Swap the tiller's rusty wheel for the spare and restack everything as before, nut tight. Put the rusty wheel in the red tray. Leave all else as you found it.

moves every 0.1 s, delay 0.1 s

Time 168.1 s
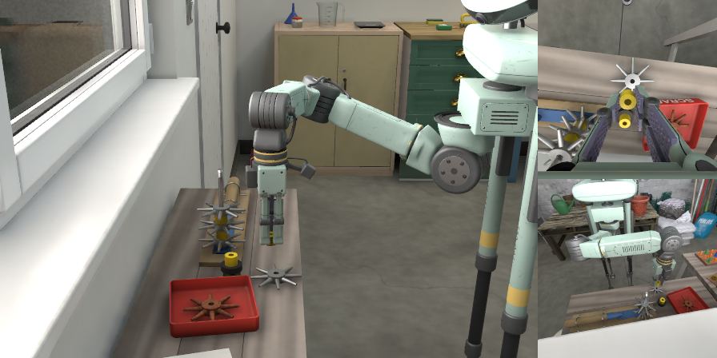C520 R498632542500600499509499400023e527587626

R477460523
R475461524501500501500
R474463525
R474465525
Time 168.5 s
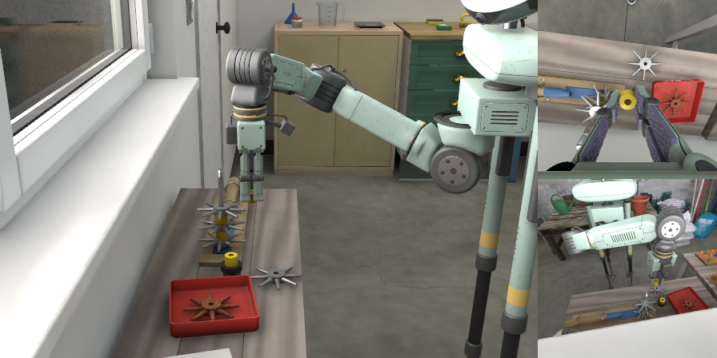C520 R488614552500600499509499400023e530581627

R474469525
R476476523
R481487519
R486499513
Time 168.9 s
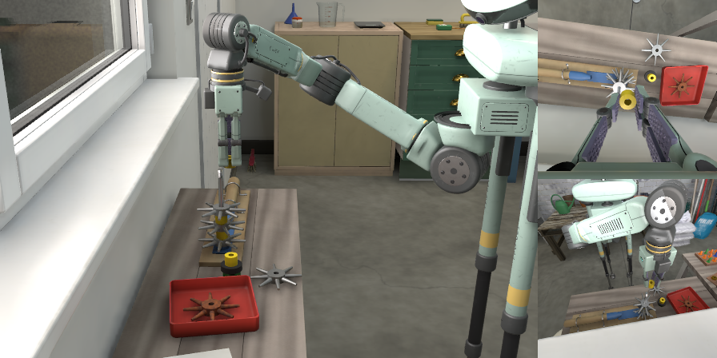C520 R477600563500600500509500400023e532576625

R492507507
R497509503
R499507501
R500504500
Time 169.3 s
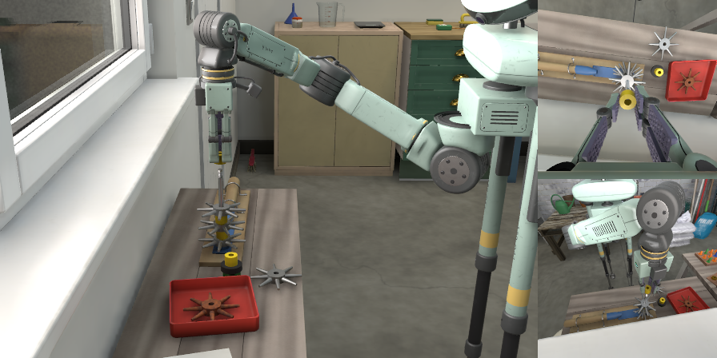C520 R473601567500600500509500400023e532577626

hold
R500501500
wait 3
R500501500
R501503500
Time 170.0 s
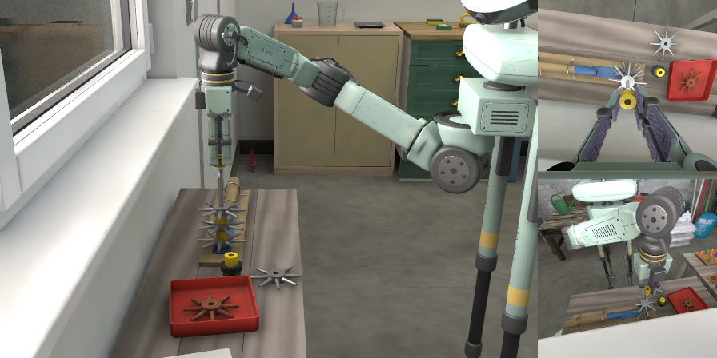C520 R473602567500600500509500400023e531578626

R501505500
R500506500
R500506500
R500506500
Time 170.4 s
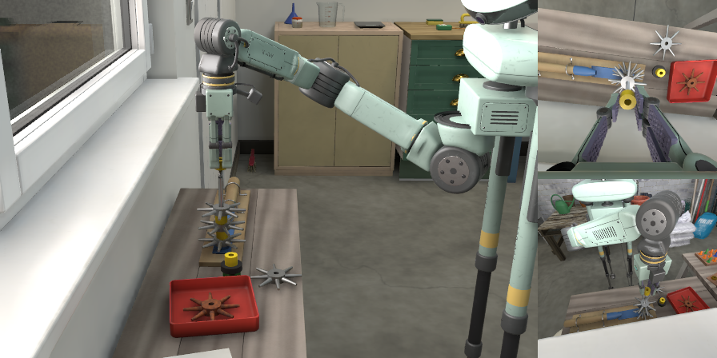C520 R474604567500600500508500400023e531578627

R500506500
R500506500
R500506500e501499502
R500505500
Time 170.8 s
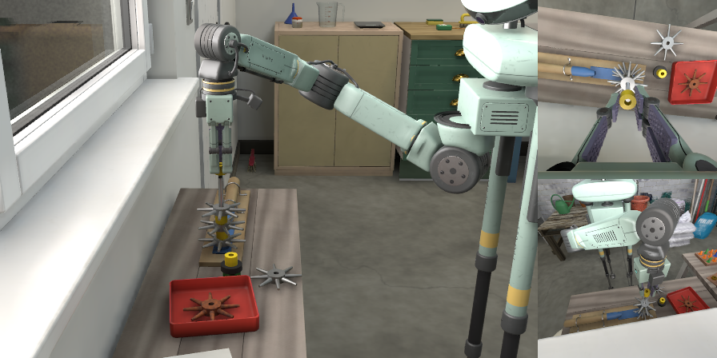C520 R474607567500600500509500400023e531580628

R500505500
R500506500
R500505500
hold
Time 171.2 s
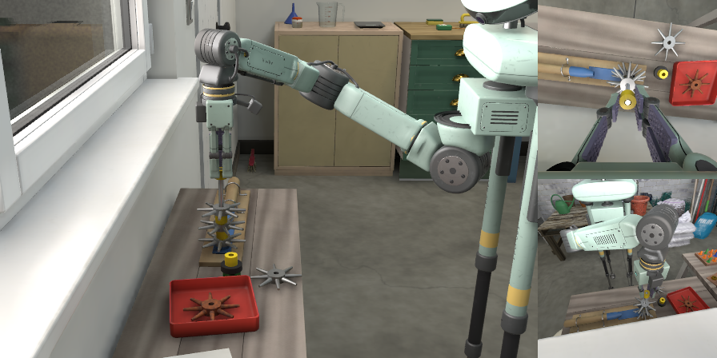C520 R474610567500600500509500400023e531580629

hold
hold
R500506500
R500514500
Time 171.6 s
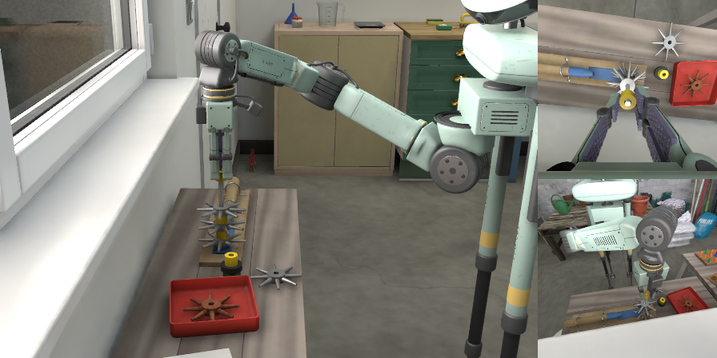C520 R474610567500600500509500400023e531580629

R500523500
R500527500
R500525500
R500520500
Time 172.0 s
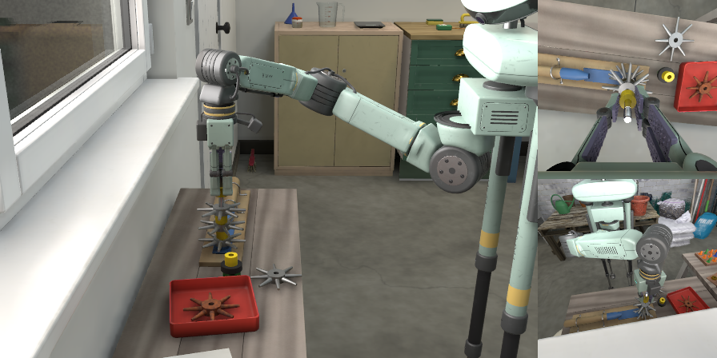C520 R474620567500600500509500400023e531585632

R500512500
R500506500
hold
hold
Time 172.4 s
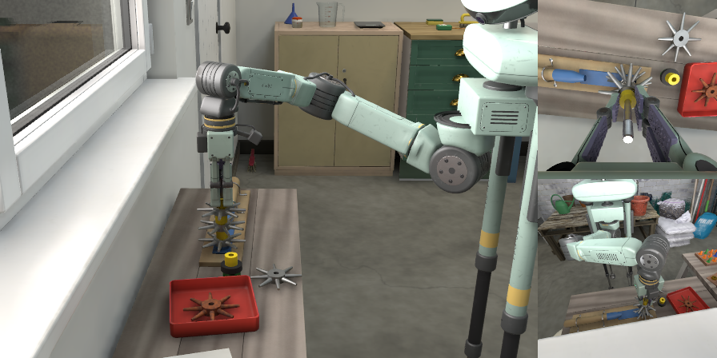C520 R474625567500600500509500400023e530588633

hold
R500500500500500500513
hold
hold
hold
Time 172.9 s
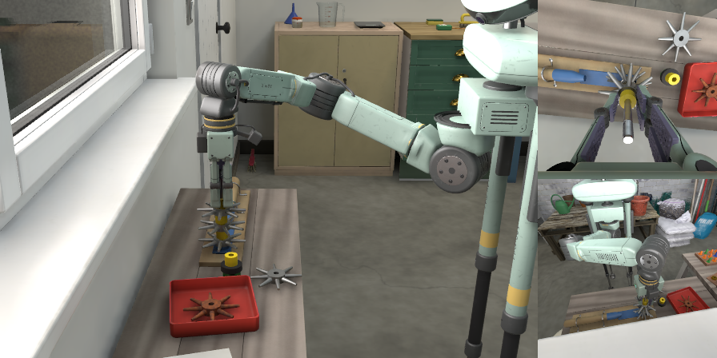C520 R474625567500600500509500400033e530588633

hold
hold
R500497500
R500493500
R500489500
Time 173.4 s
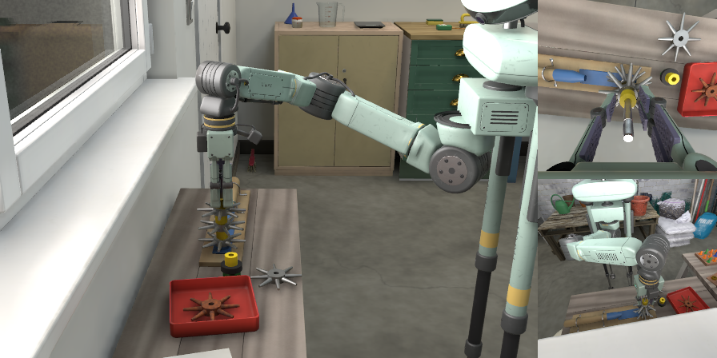C520 R473624567500600500509500400036e530587633

R500488500
R505489498
R514490496
R525496490500500501477
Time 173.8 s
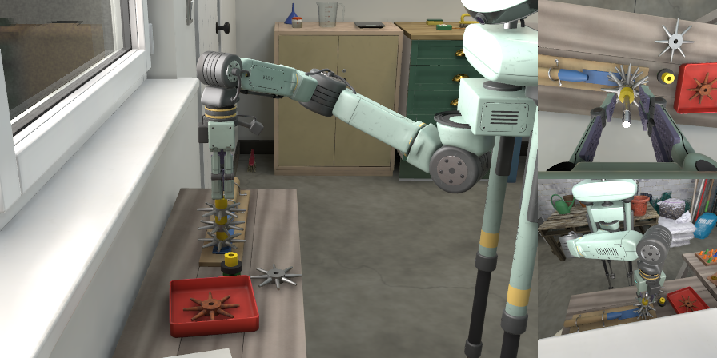C520 R475619566500600500509500400036e531585632

R535506481500500503500
R541517475499500503500
R542524472499501503500
R541528471499501503500
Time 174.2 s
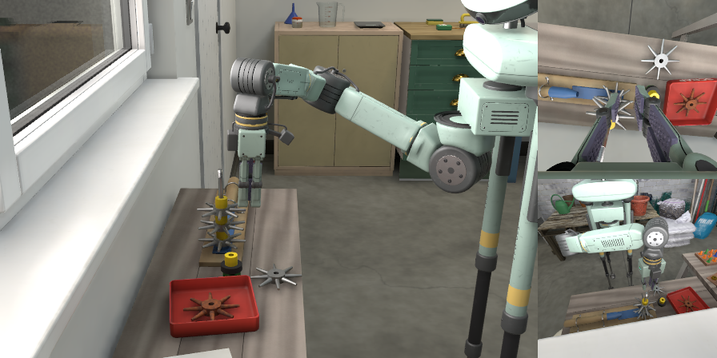C520 R491624558495600500508500400020e533584636

R539530471500500503500
R535532472500500503500
R533534473499500502500
R528532478499500502500
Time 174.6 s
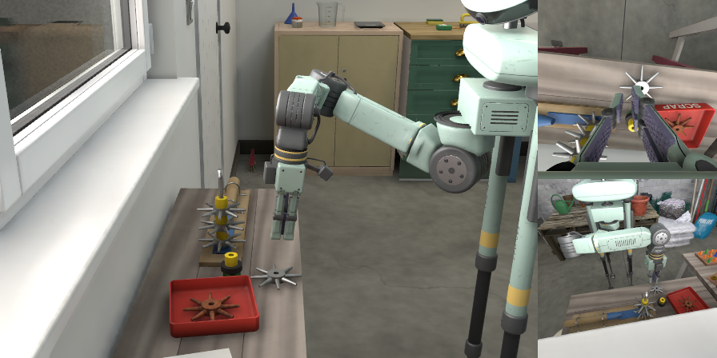C520 R507637545490599500508501400013e531586634

R519526485
R510518492
R504511496499500500500
R501506499
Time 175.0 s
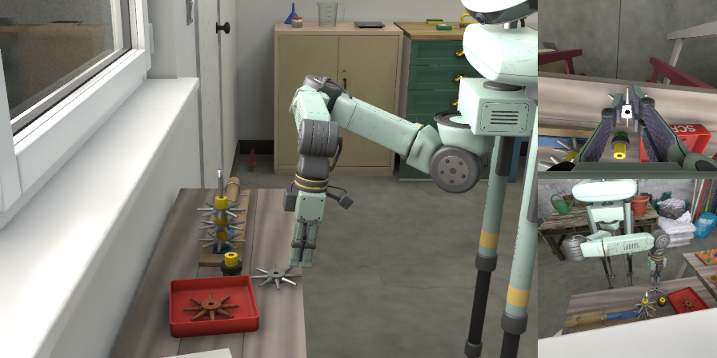C520 R514647539488599499507500400013e528588630

R500503500
hold
hold
hold
R500505500
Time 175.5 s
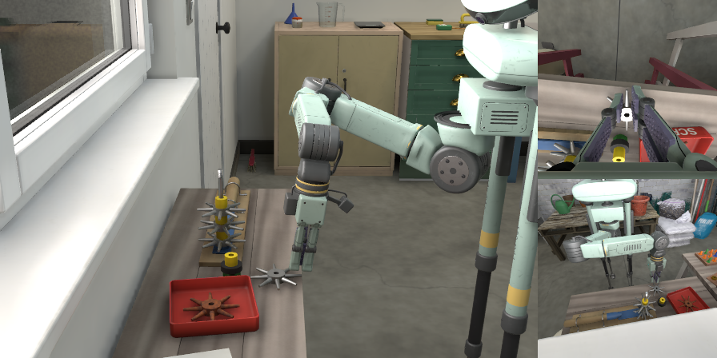C520 R514649539488599499508500400013e528589630

R500510501500499500500
R500512501
R500511501
R500508500
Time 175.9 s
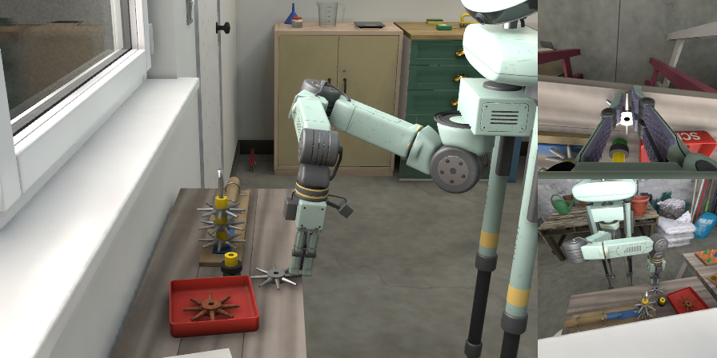C520 R514651539488599499508500400013e528591630

R500504500
hold
hold
hold
R500500500500500500487
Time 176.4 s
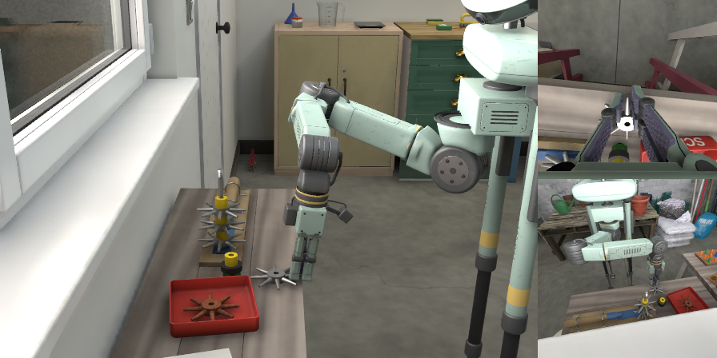C520 R514654539488599499508500400013e527592630

hold
hold
hold
hold
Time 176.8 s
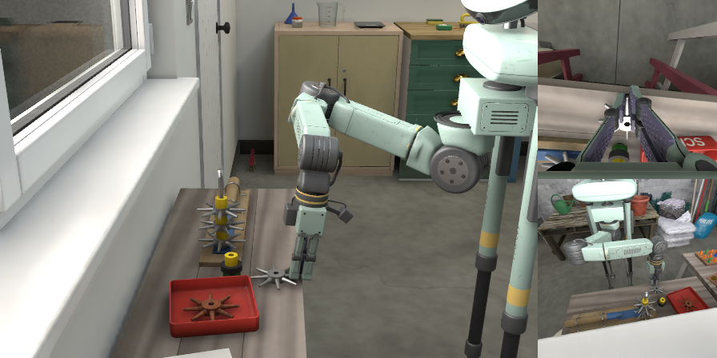C520 R514654539488599499508500400006e527592630

hold
hold
hold
R500496500
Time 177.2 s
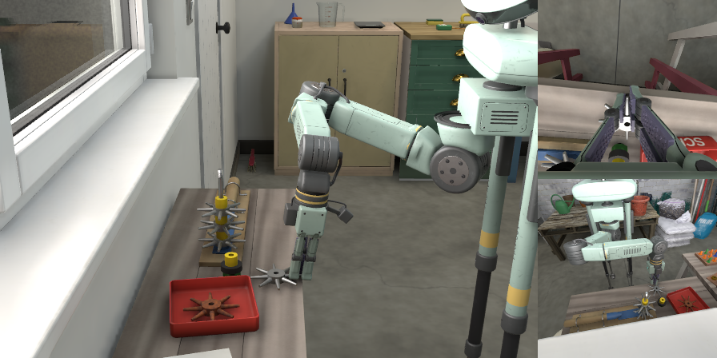C520 R514654539488599499508500400006e527592630

R500489500
R499478500
R498465501
R496455504500499500500
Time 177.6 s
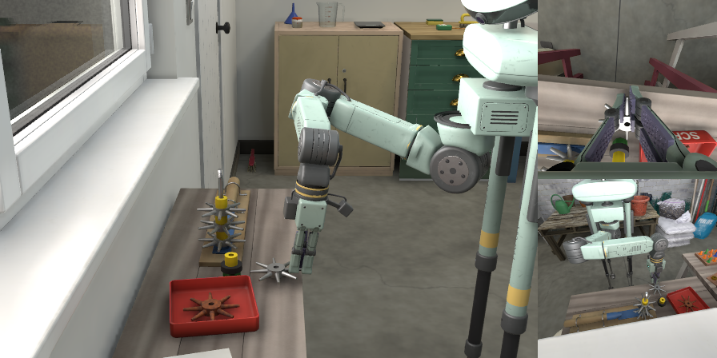C520 R514649539488599499508500400006e528590630

R492448508500498500500
R488446513500497500500
R484448517501495500500
R480452521501494500500
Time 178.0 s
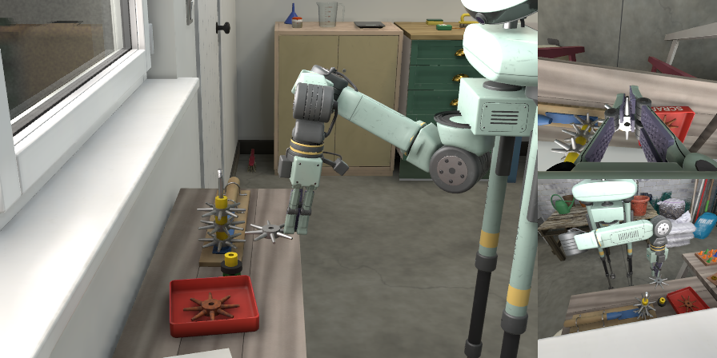C520 R511628543488599498511499401006e532582632

R477455525500494500500
R473460528500493501500
R470465531501492501500
R468471534501492501500
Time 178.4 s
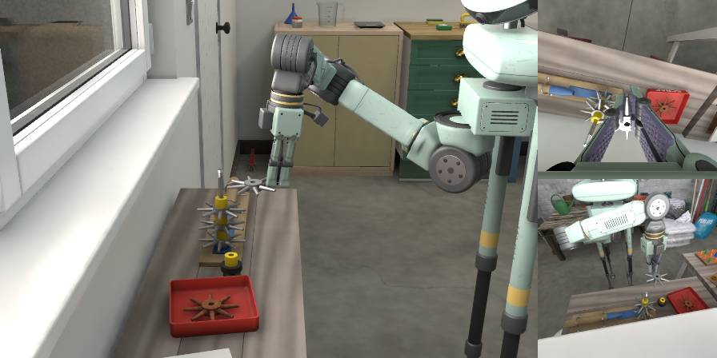C520 R501608554489599497521499402006e536578635

R468480534500491501500
R472491530500492501500
R480505521501495500500
R488512512501497501500
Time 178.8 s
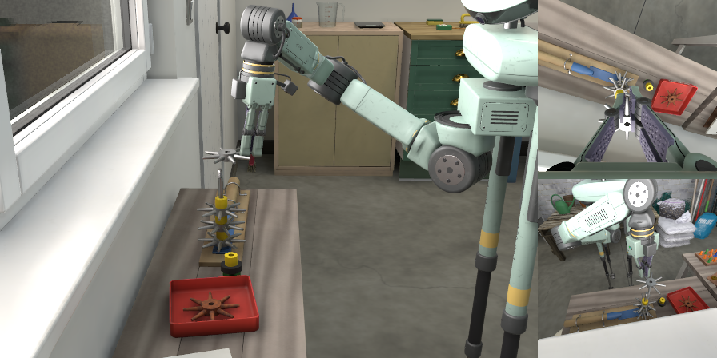C520 R488598568489599495534499406006e538579639

R495511504
R499507501
R500504500
R500502499
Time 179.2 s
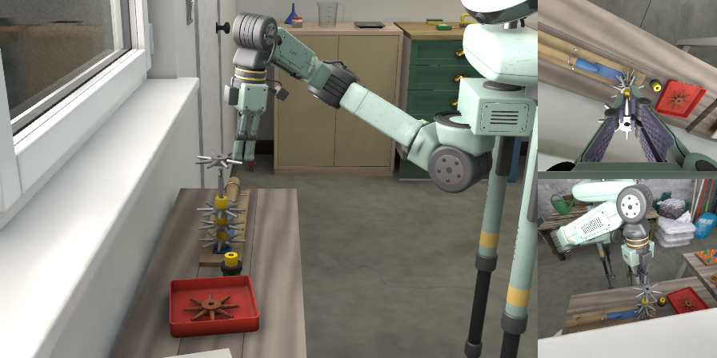C520 R485603571488599496536500407006e537582641

hold
hold
hold
R500501500
R501503501
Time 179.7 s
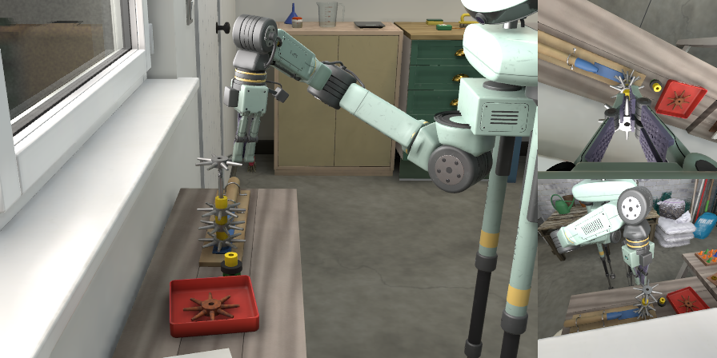C520 R485603571488599495536500407006e537583641

R501505501
R500505500
R500504500
R500504500
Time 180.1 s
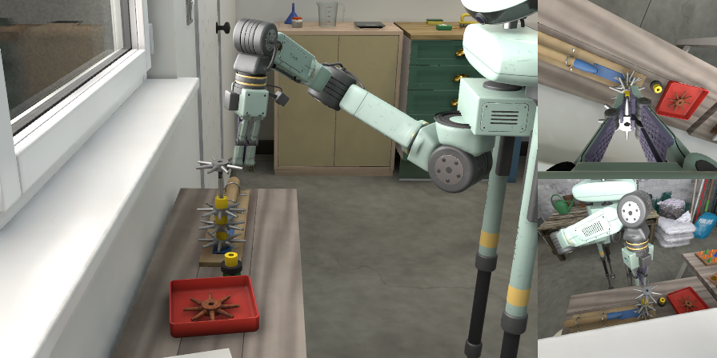C520 R485605571488599495536500407006e537584642

R500505500
R500505500
R500505500
R500505500
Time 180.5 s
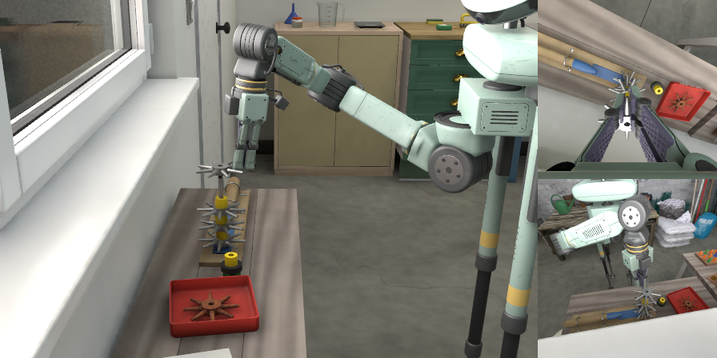C520 R485608571488599495536500407006e537585642

R500504500
R500504500
R500505500
R500505500
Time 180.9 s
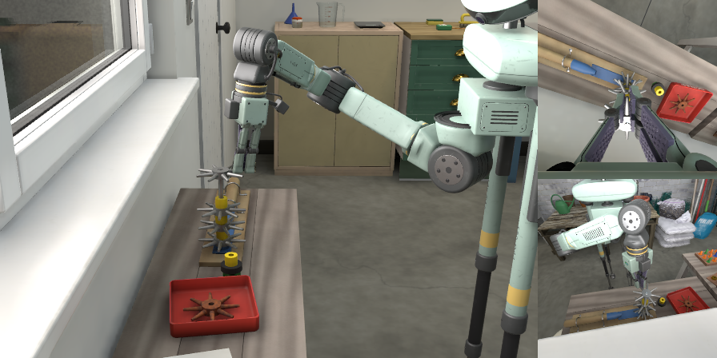C520 R485610571488599496536500407006e537586643

R500503500
R500501500
hold
hold
R500504500
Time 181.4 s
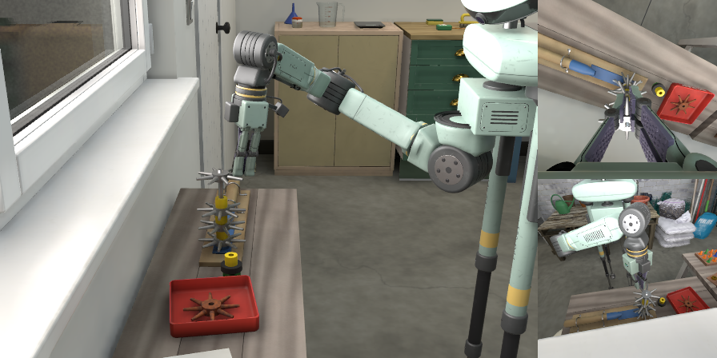C520 R485611571488599495536500407006e537587643

R500509500
R500515500
R500519500
R500516500
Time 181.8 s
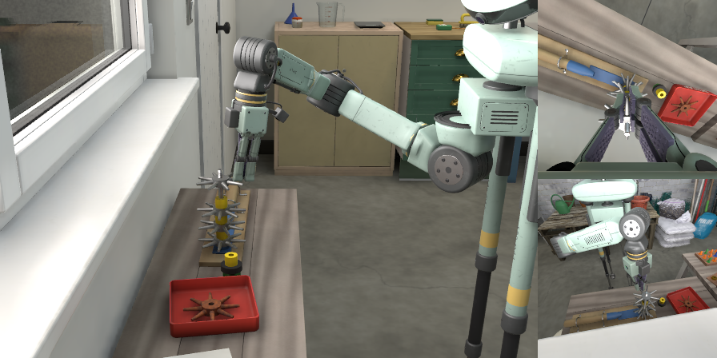C520 R485614571488599495536500407006e537589644

R500511500
R500507500
R500504500
hold
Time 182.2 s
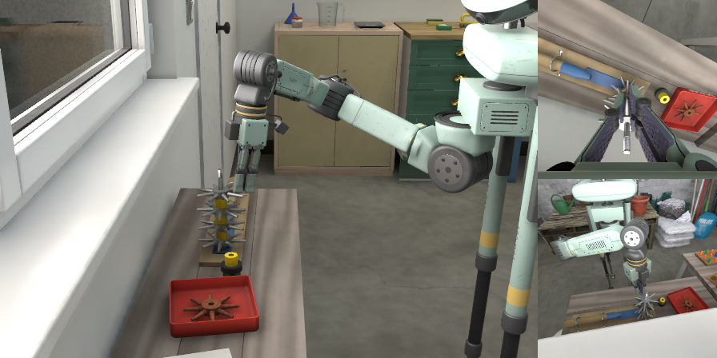C520 R485621571488599495536500407006e537592645

R500500500
hold
hold
R500500500500500500510
R500500500500500500507
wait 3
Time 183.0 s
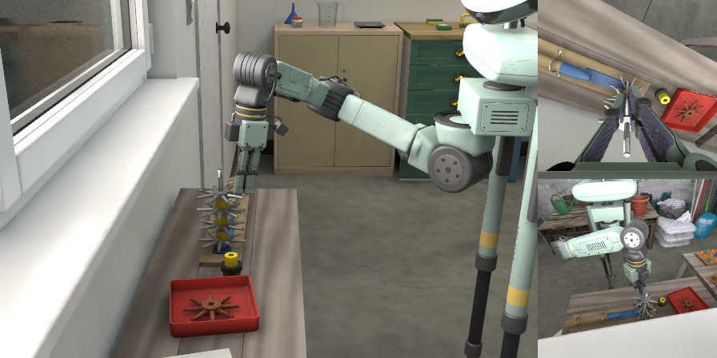C520 R485621571488599495536500407006e537592646

hold
hold
hold
R500497500
R500491500
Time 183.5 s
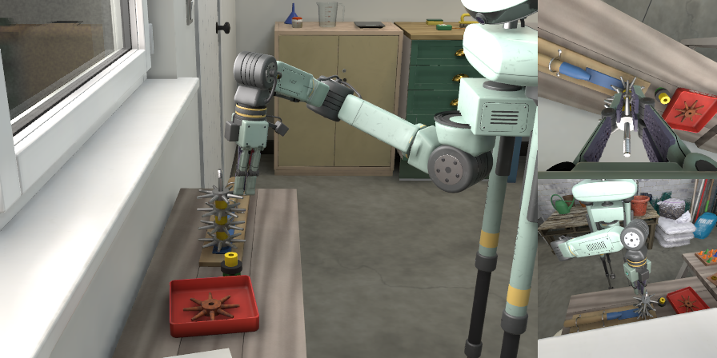C520 R485621571488599495536500407013e537592646

R500485495500507499500
R499482486501520498500
R498485475501533497523
R497493467500544497500
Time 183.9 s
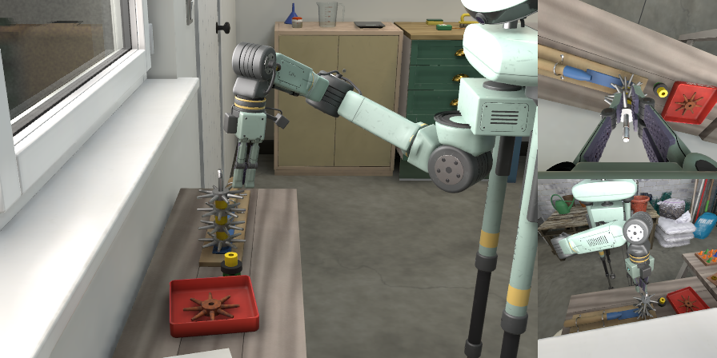C520 R484615569489599497523500403013e536587641

R496502463499551497500
R496509463499553497500
R496516464498553497500e491490468
R496523466497553498500
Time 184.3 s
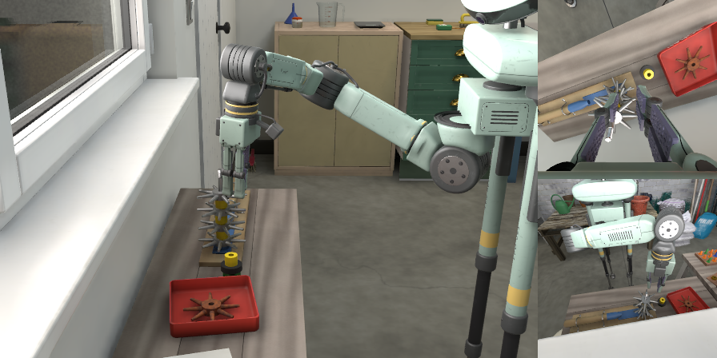C520 R483615555494600502462500408028e531579626

R495531472497549498500
R494539480497542499500
R495540489497530500500
R497532498498515500500
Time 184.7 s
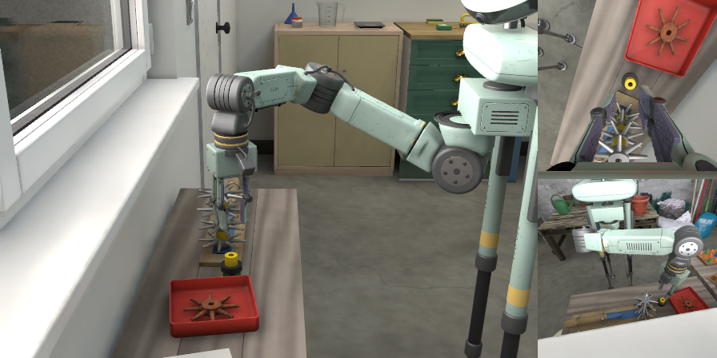C520 R480629541500600502406501465036e527580617

R498522503
R499512502
R500506500500500500500
R500503500
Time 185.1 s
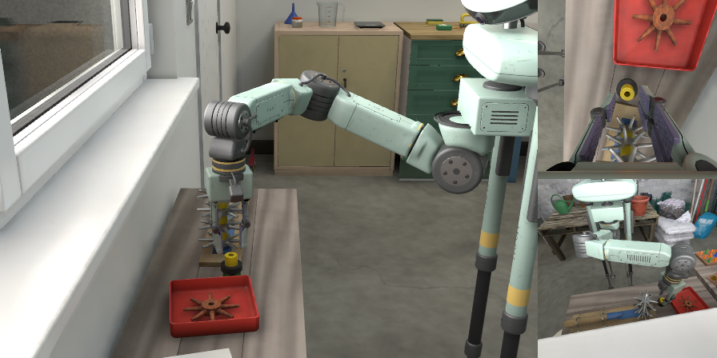C520 R479638541500600500402500478036e525584618

hold
hold
R500500500
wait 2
R500505500
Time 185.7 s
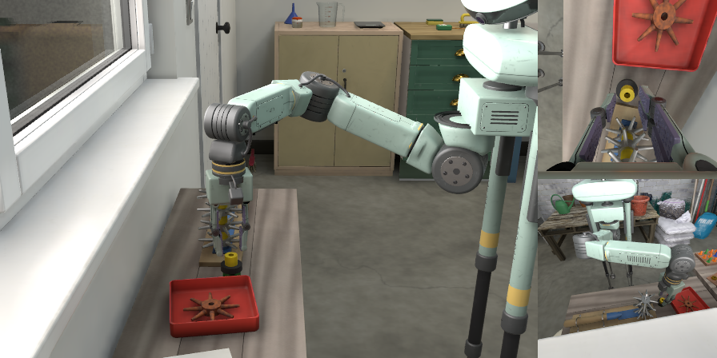C520 R479640541500600500402500478036e525584618

R501510500
R501512500
R500511500
R499508500
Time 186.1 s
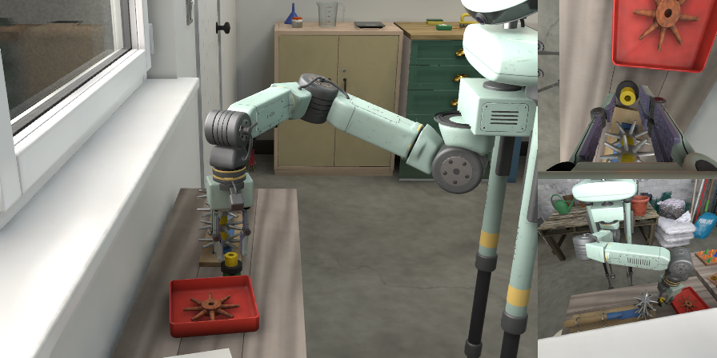C520 R480643541500600500402500478036e525586619

R500505500
hold
hold
hold
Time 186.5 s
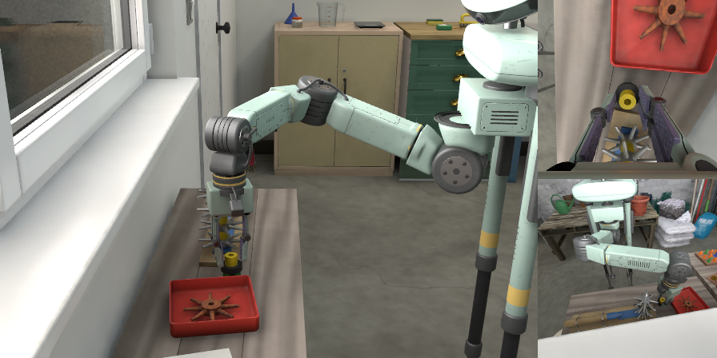C520 R479646541500600500402500478036e524587619

R500500500500500500481
hold
hold
hold
hold
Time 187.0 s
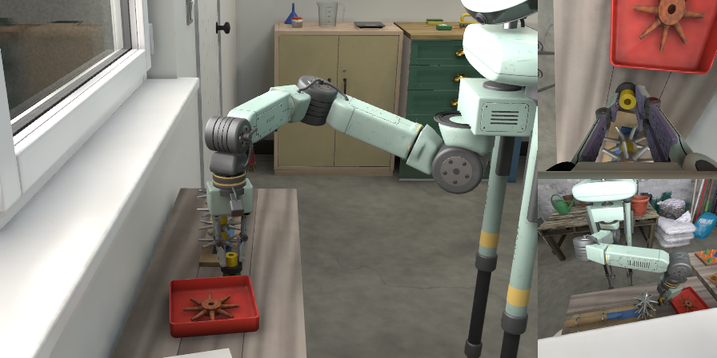C520 R479646541500600500402500478024e524587619

hold
hold
hold
R500496500
R500489500
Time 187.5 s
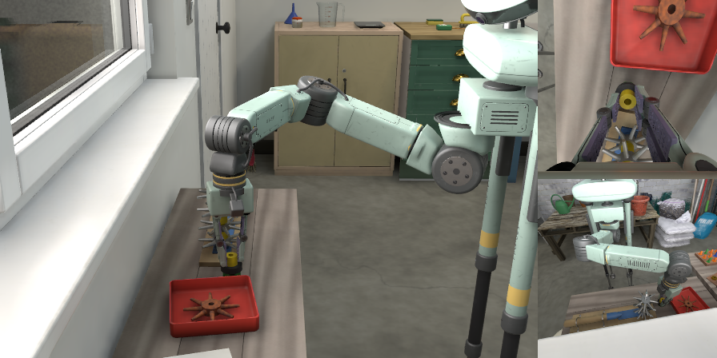C520 R479646541500600500402500478023e524587619

R500479500
R500469501
R499459503
R498452506
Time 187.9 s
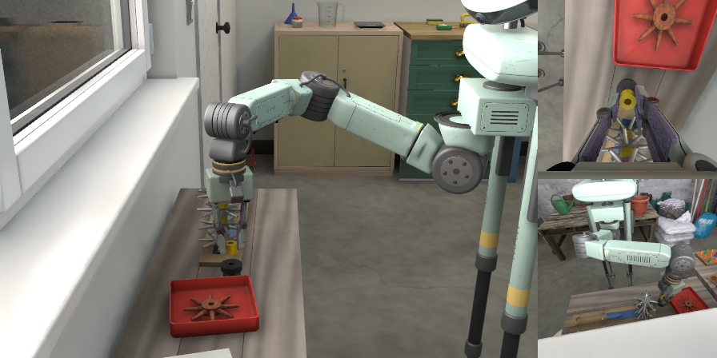C520 R479637541500600500402500478023e526583618

R497449511
R497452515
R495453521
R493457528
